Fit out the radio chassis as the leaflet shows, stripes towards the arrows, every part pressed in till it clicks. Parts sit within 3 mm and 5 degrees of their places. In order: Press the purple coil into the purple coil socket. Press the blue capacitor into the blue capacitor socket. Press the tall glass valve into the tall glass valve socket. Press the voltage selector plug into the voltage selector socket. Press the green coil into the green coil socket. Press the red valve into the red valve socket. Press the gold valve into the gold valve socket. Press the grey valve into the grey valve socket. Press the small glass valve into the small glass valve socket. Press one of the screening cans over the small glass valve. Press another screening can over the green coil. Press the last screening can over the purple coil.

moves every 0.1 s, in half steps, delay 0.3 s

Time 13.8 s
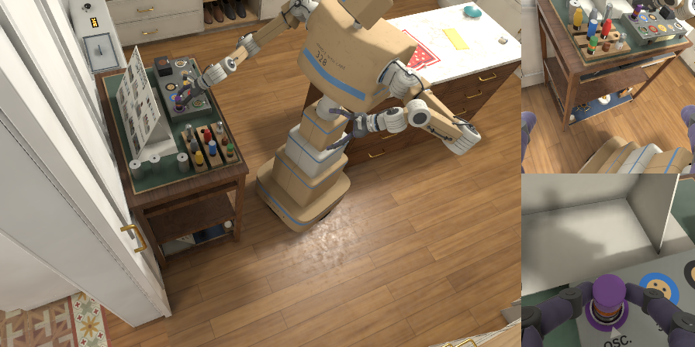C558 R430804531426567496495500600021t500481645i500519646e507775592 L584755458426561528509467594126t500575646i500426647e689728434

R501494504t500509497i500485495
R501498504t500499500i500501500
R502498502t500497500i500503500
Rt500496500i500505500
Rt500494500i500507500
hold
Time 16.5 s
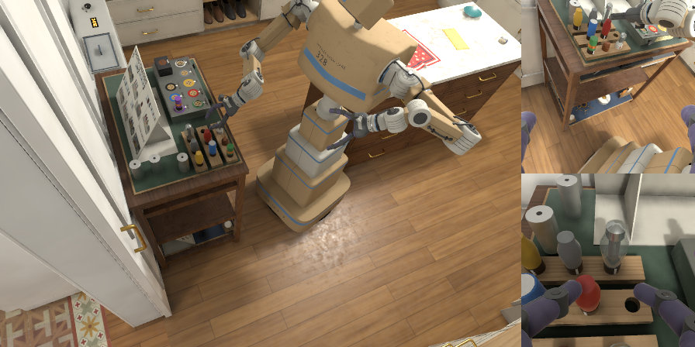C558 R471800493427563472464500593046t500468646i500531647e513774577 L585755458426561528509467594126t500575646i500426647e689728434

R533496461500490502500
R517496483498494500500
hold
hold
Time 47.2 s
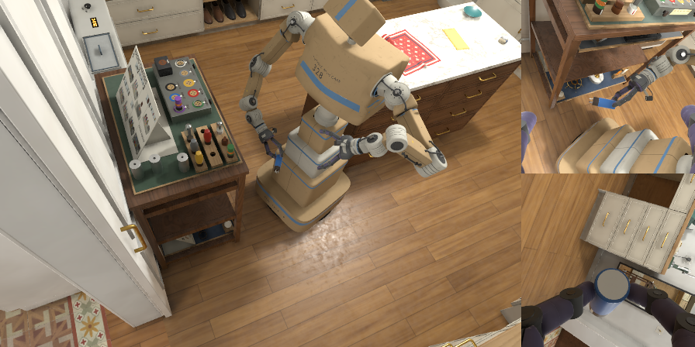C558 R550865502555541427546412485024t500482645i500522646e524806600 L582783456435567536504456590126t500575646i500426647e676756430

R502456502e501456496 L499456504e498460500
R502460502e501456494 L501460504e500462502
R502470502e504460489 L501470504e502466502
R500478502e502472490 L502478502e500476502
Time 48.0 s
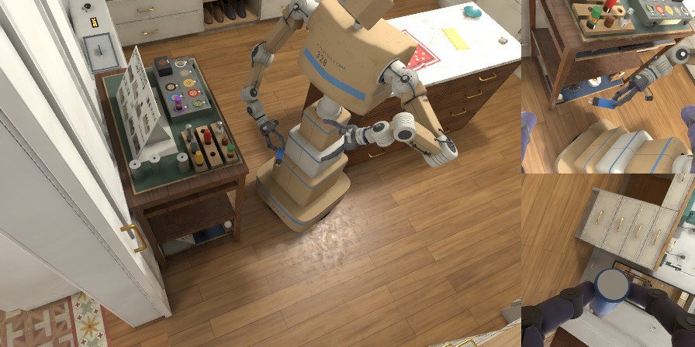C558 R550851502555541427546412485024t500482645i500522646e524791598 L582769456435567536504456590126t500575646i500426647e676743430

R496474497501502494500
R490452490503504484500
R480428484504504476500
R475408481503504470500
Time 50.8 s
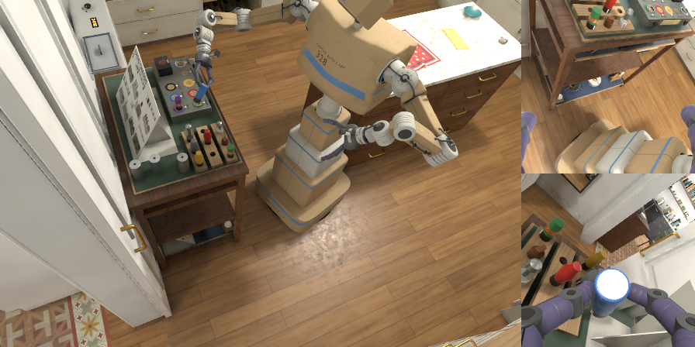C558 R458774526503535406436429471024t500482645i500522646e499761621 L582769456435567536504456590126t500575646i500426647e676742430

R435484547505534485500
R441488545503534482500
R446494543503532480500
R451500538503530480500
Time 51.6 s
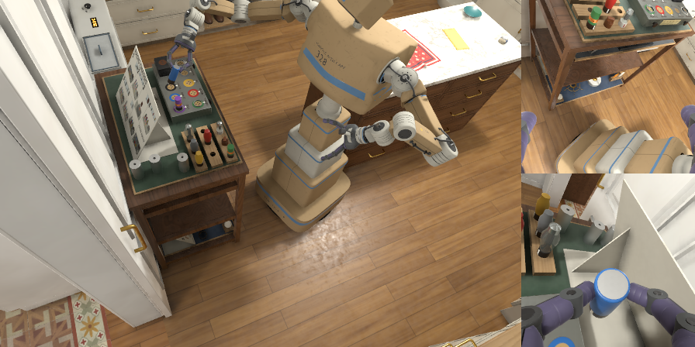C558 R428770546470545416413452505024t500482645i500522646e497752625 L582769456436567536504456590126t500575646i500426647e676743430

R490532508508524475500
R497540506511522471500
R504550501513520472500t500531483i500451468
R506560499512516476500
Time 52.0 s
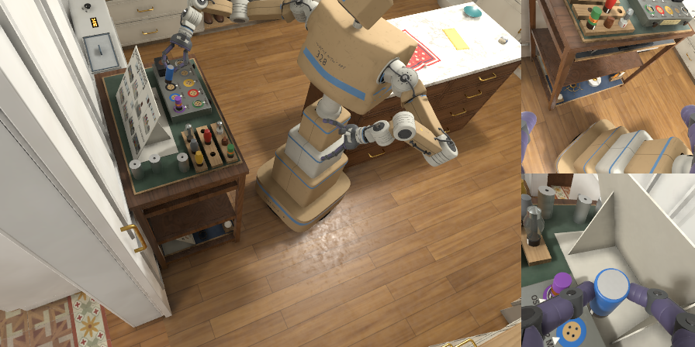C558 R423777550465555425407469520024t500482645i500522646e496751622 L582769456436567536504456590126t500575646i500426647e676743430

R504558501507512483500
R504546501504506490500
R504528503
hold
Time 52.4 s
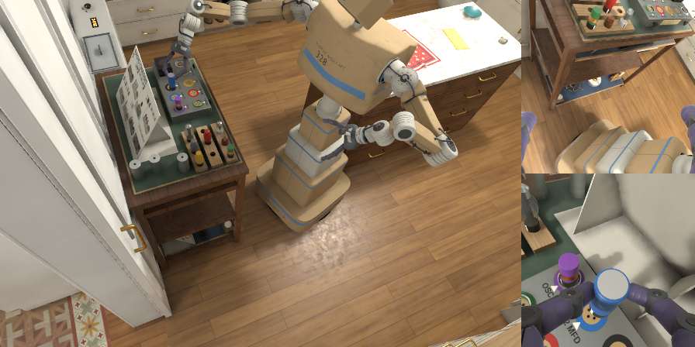C558 R423789550468567433406484529024t500482645i500522646e494751617 L582769456436567536504456590126t500575646i500426647e676742430

hold
hold
R504496501500502500500
hold
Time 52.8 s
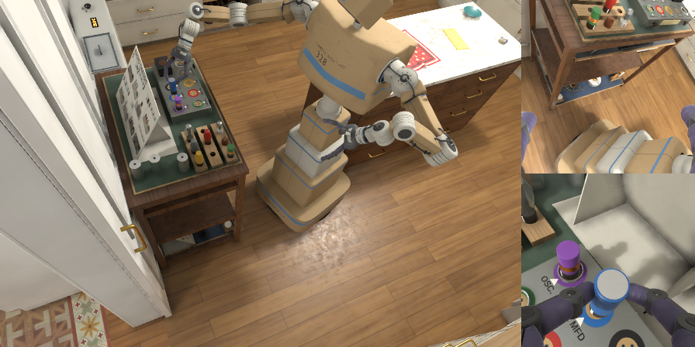C558 R423793550468568434406485530024t500482645i500522646e495751616 L582769456436567536504456590126t500575646i500426647e676742430

R506506499498502502500
R506514499496502501500
R506516501
R504512501
R504510501
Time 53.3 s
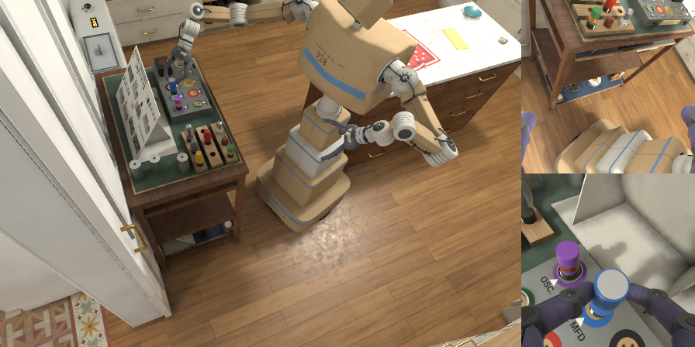C558 R423794550467568434406485531024t500482645i500522646e495753617 L582769456436567536504456590126t500575646i500426647e676742430

R504510501
R504510501
R504512503
hold
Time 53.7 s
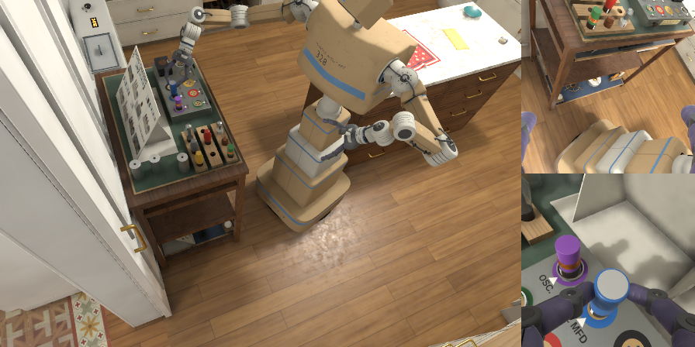C558 R423798550467567433406485532024t500482645i500522646e496755617 L582769456436567536504456590126t500575646i500426647e676742430

hold
hold
R504510501
R504516503
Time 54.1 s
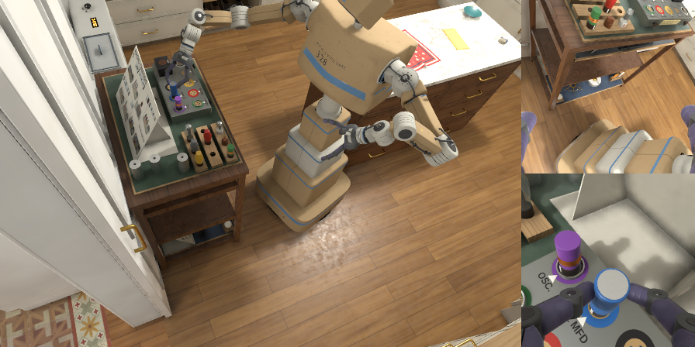C558 R424799550467566433406485532024t500482645i500522646e496756617 L582769456435567536504456590126t500575646i500426647e676743430

R504518503
R504518503
hold
hold
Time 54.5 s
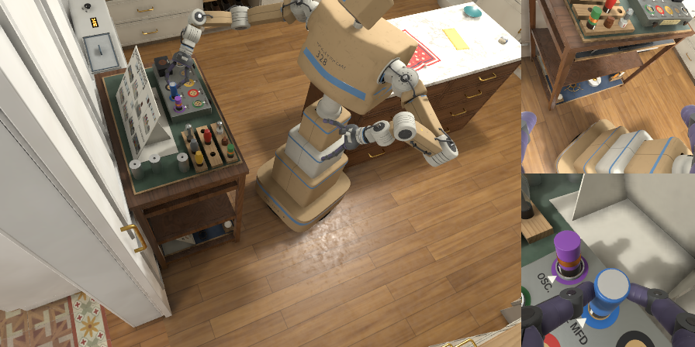C558 R423800550467566433406485532024t500482645i500523646e496756617 L582769456435567536504456590126t500575646i500426647e676743430

R502500502t500517493i500472488
R504490503t500501500i500499500
R504490503t500498500i500502500
R504490503t500497500i500504500
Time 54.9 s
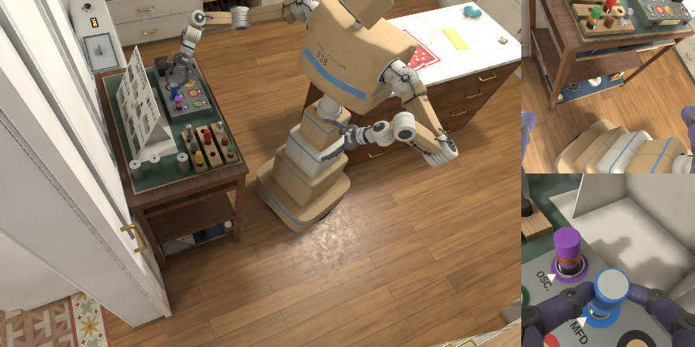C558 R423801550467566433406485532024t500482645i500523646e496757617 L582769456435567536504456590126t500575646i500426647e676743430

Rt500492500i500506500
R504494501t500490500i500506500
Rt500493500i500503500
Rt500498500
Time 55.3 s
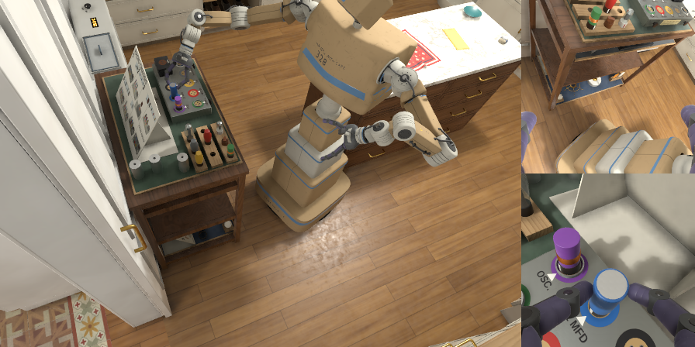C558 R423800550467567433406485532032t500478646i500526646e496756617 L582769456436568536504456590126t500575646i500426647e676742430

Ri500499500
R506496499
hold
hold
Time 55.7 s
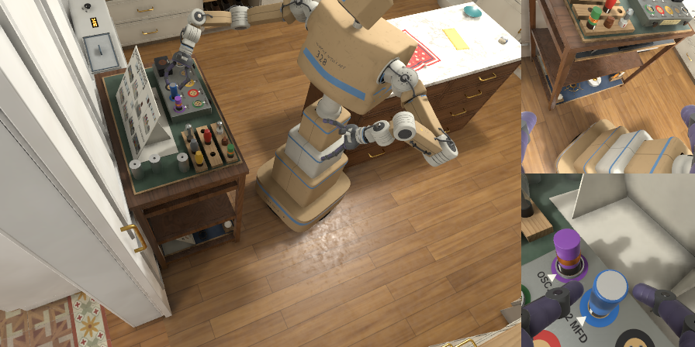C558 R423800550467567433406485532043t500470646i500530646e496756617 L582769456436567536504456590126t500575646i500426647e676742430

hold
R514482492498504500500
R526468480498510500500
R546468459496518497500
R561476440495526495500
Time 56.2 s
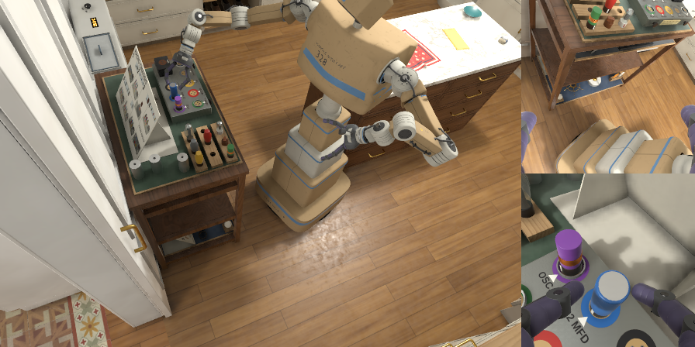C558 R424800550467567433406486532043t500470646i500529646e497757618 L582769456436567536504456590126t500575646i500426647e676742430

R572486427493530495500
R573494421492532497500 L502498500
R567498416492532497500
R558496413492532497500
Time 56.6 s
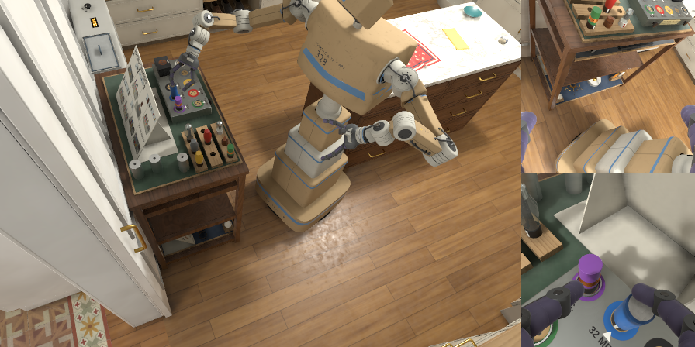C558 R433794540459566437412489546043t500470646i500529646e501766617 L582769456436568536504456590126t500575646i500426647e676742430

R549496407492534497500e535546407
R545496406492534499500e546546400
R543498408494532499500e541530416
R539500415494530499500e518502434
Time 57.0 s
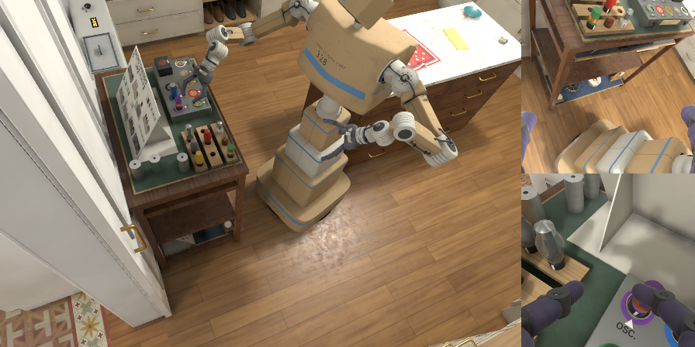C558 R446794522446564445425494566042t500470646i500529646e507776603 L582769456436567536504456590126t500575646i500426647e676743430

R527498436494524501500
R516498456496516501500
R505498481498508502500
hold
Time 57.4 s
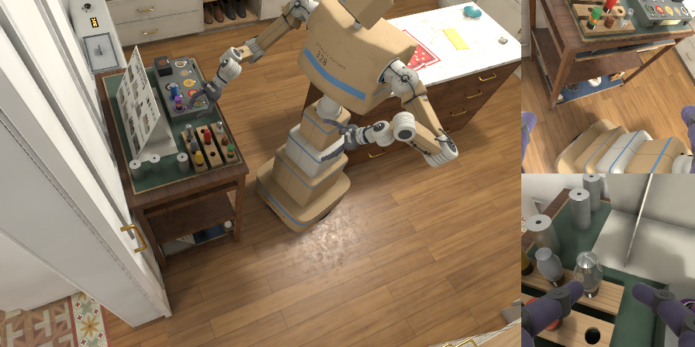C558 R453794504437563454440499580042t500470646i500529646e512779590 L582769456435567536504456590126t500575646i500426647e676742430

hold
hold
hold
R499498504
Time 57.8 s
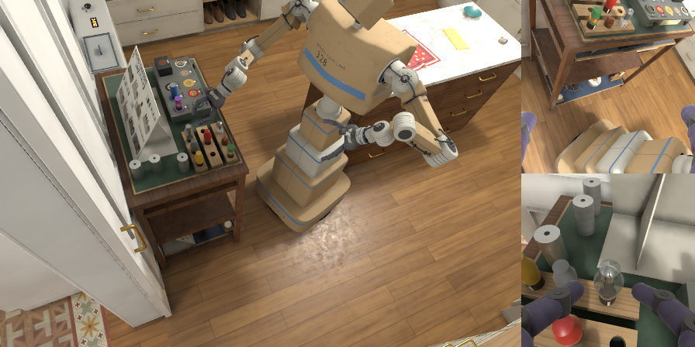C558 R455794498434562458447500585042t500470646i500529646e511776586 L582769456435567536504456590126t500575646i500426647e676743430

R497498506
hold
hold
hold
R491508494
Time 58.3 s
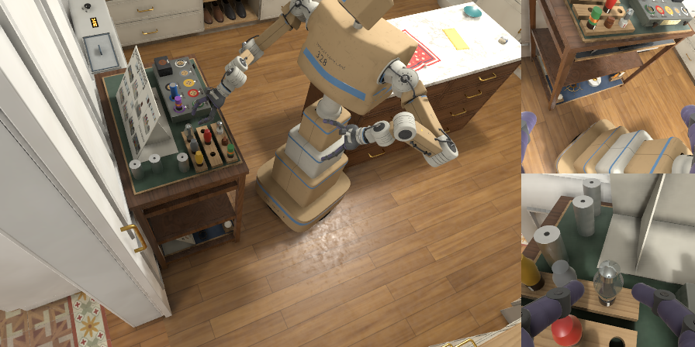C558 R454794498434562458446500584042t500470646i500529646e511776586 L582769456435567536504456590126t500575646i500426647e676743430

R480520486500502500500
R473528483
R469530480
R474526485
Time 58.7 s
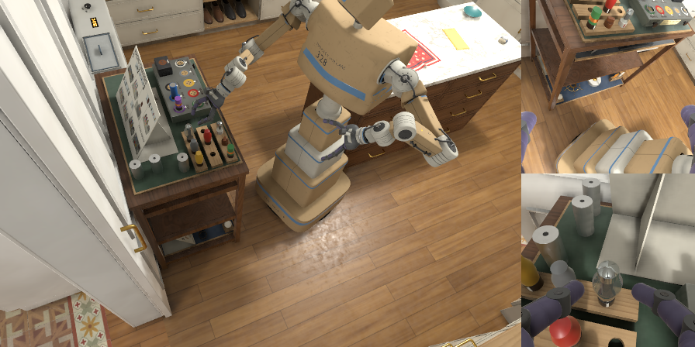C558 R453796497433562458446500584042t500470646i500529646e510775585 L582769456435567536504456590126t500575646i500426647e676743430

R481516491t500504500i500496500
R490510496
R496502501t500504500i500496500
Rt500504500i500496500
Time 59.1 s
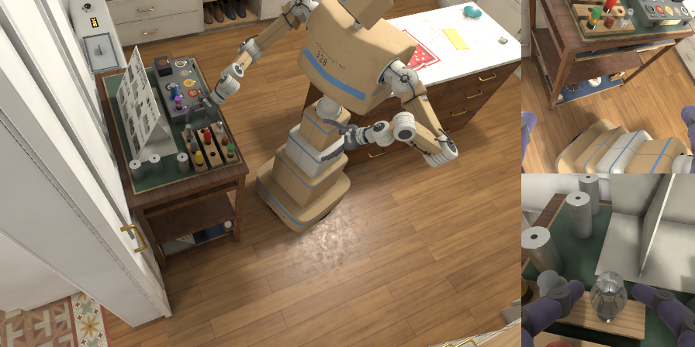C558 R447802493433562459447499585042t500470646i500529646e509772581 L582769456435567536504456590126t500575646i500426647e676743430

Rt500504500i500496500
Rt500504500i500496500
R502498502t500504500i500496500
Rt500504500i500496500
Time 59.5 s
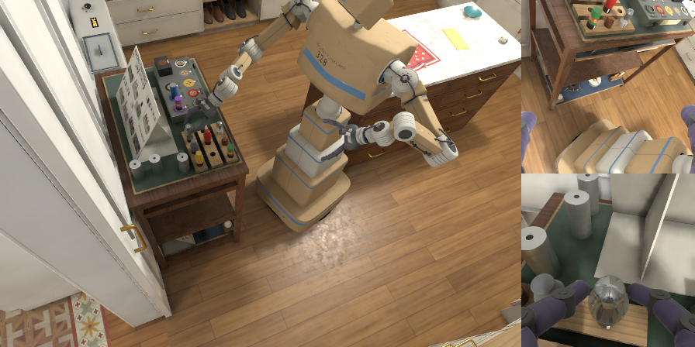C558 R446803492433562459447500585031t500476646i500524646e509772580 L582769456435567536504456590126t500575646i500426647e676742430

Rt500501500i500501500
Rt500512496i500481493
Rt500524489i500463481
R499494504t500533481i500453469
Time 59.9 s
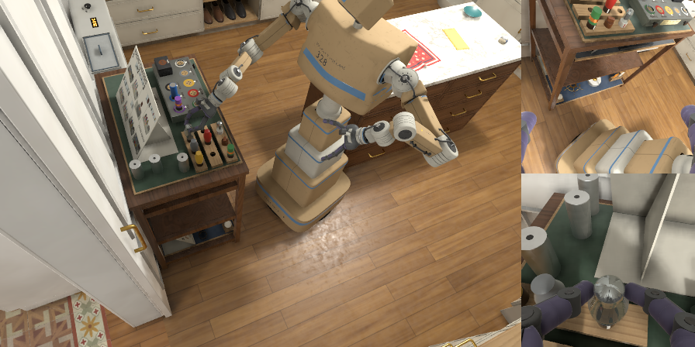C558 R446803492433562459447500585025t500480646i500522647e510772580 L582769456435567536504456590126t500575646i500426647e676743430

R501478504
R501456504t500533481i500454469
R499428504
R499410506
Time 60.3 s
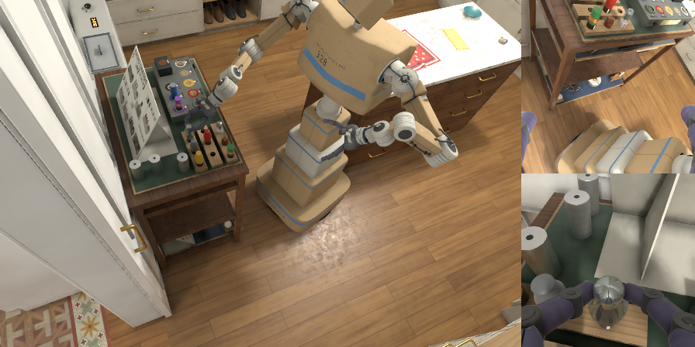C558 R446802492433562459447499585020t500482645i500519646e509772580 L582769456435567536504456590126t500575646i500426647e676743430

R500398512500502500500
R496396524500504500500
R492402543500506500500
R489416565500508500500
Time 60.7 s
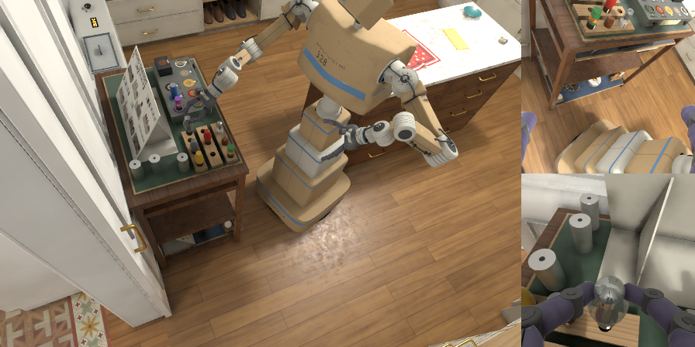C558 R446785493433562459447500585020t500482645i500519646e509769578 L582769456435567536504456590126t500575646i500426647e676743430

R485440585500510500500
R481468596500512500500
R475484605500512500500
R471494609502512500500
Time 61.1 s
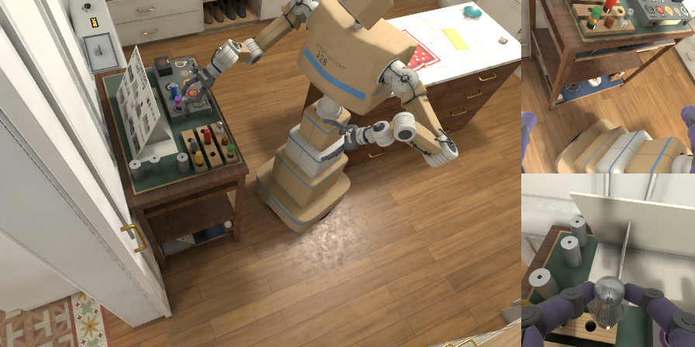C558 R444768505431561462451500587020t500482645i500519646e510770576 L582769456435567536504456590126t500575646i500426647e676742430

R468498604502514500500
R464498601500514500500
R458498600500514500500e492502521
R453498595502512500500e486494524
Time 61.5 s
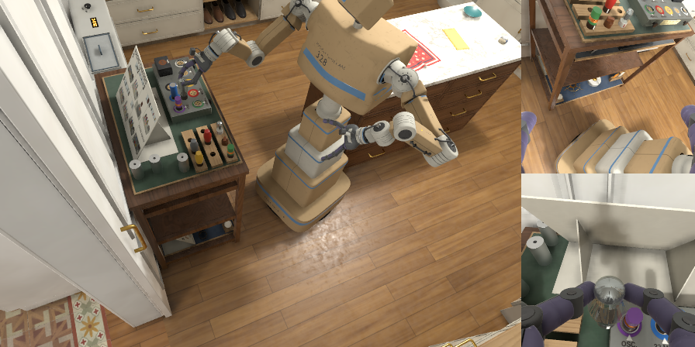C558 R439766524428561467458500591020t500482645i500519646e512775580 L582769456435567536504456590126t500575646i500426647e676743430

R447502596502512500500
R445508592500512500500
R449528584500512500500
R457548574500510500500
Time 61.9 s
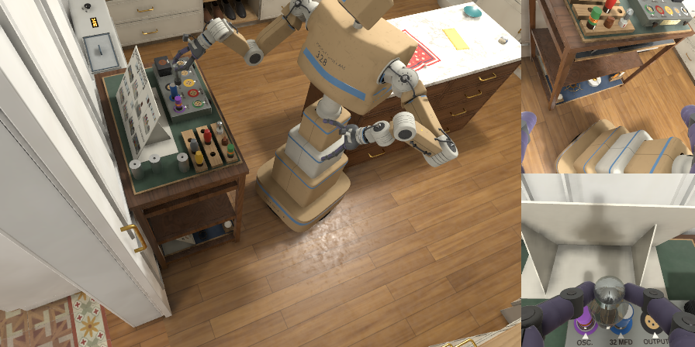C558 R428767547426562474467500594020t500482645i500519646e511776586 L582769456435567536504456590126t500575646i500426647e676742430

R468568557500508500500
R481578537500506500500
R493570519e510516561
R499550508
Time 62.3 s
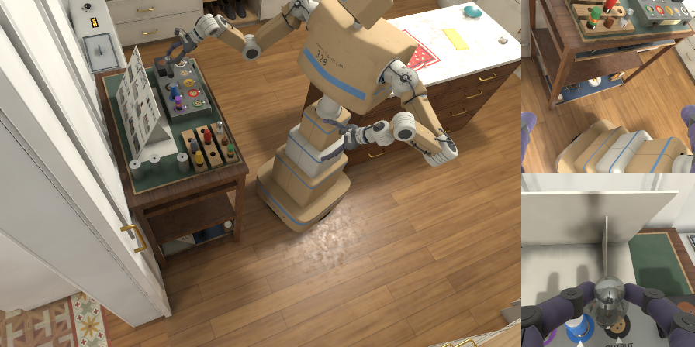C558 R418777563424562479474500596020t500483645i500519646e510779598 L582769456435567536504456590126t500575646i500426647e676742430

R502526502
hold
R504498501
hold
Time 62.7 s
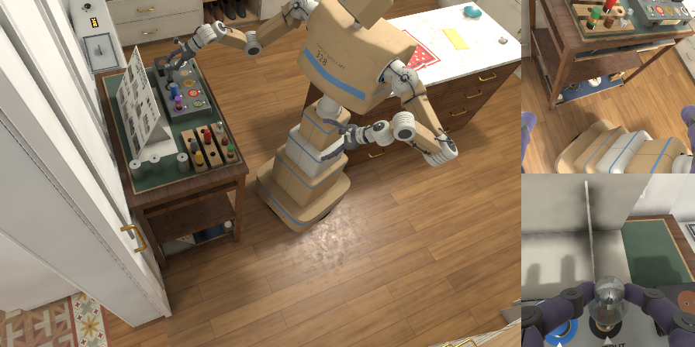C558 R416788565424562481475500597020t500483645i500519646e512781606 L582769456435567536504456590126t500575646i500426647e676742430

R502498502
R500504502500502502500
R500512502500504502500
R502514502
R502510502
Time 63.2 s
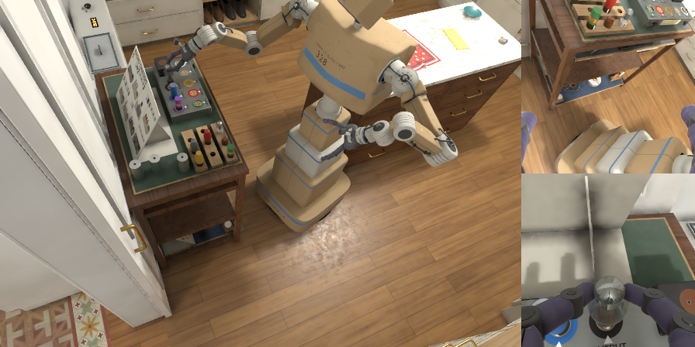C558 R416789565424562481476500597020t500483645i500519646e512782607 L582769456435567536504456590126t500575646i500426647e676742430

R502510500
R502512500
R502512502
R504512503
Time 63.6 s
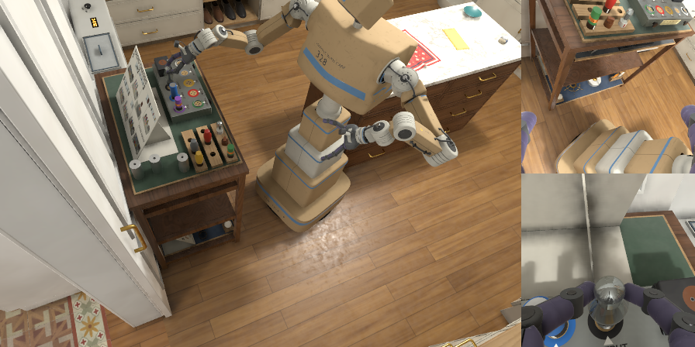C558 R416792565423561482477500597020t500483645i500519646e513782610 L582769456435567536504456590126t500575646i500426647e676742430

R502510502
hold
hold
R502504502
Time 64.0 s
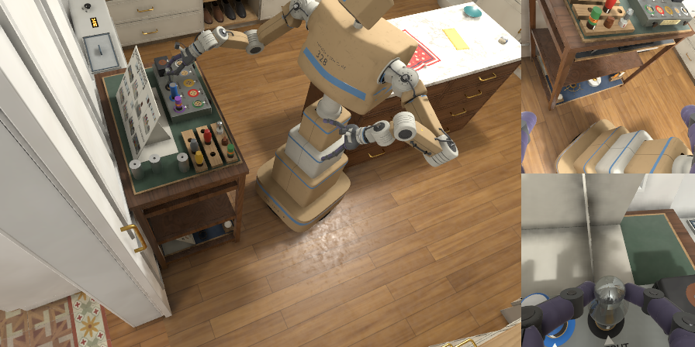C558 R416794565423561482477500597020t500483645i500519646e513783611 L582769456435567536504456590126t500575646i500426647e676743430

R502506502
R502512502
R502520502
R502522502500500498500
R501522504
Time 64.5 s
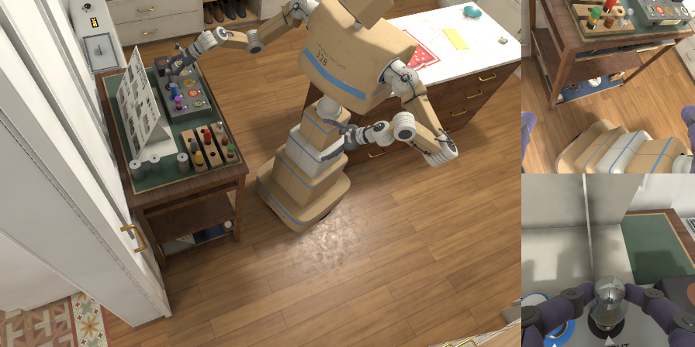C558 R416794565423561482477500597020t500483645i500519646e513783611 L582769456435567536504456590126t500575646i500426647e676743430

hold
hold
hold
hold
